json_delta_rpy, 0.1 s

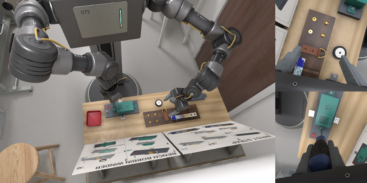R 382 -26 176, 0 0 -100, 91 42 0, 29. L 462 266 95, 1 -42 -91, -100 -2 0, 82. Base. Camera 753 -26 1002, -41 15 -90, 24 97 5

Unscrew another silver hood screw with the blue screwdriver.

{"right": {"position": {"x": -0.3, "y": 0.4, "z": 0.1}, "rotation": {"roll": 0.0, "pitch": 0.0, "yaw": -12.3}, "grip": 0.01}}
